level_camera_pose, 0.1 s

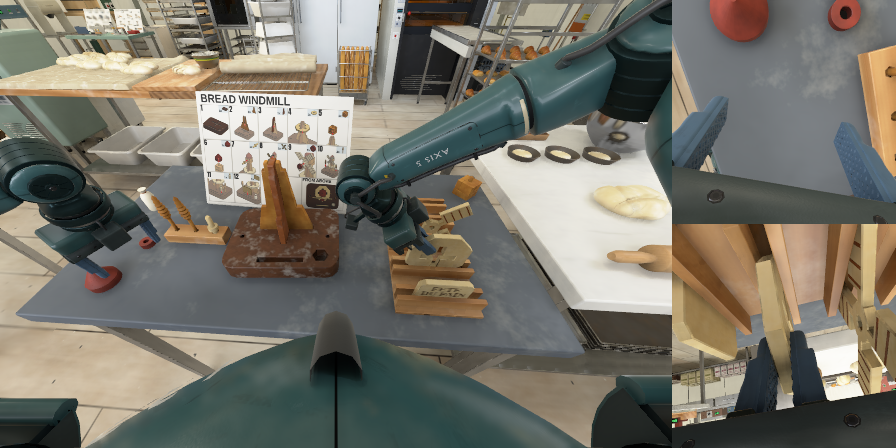R 181 348 278, 71 70 -4, 6 -1 100, 12. L -403 352 262, -22 97 13, 51 -1 86, 86. Base. Head 0 46. Camera 448, 0 72 69, 100 0 0
R545587320571570496506499600012 L399588316478597513551499586086 B500500500 E500500

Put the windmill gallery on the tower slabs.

R545586320571570496506499600000 L399588315 E500499
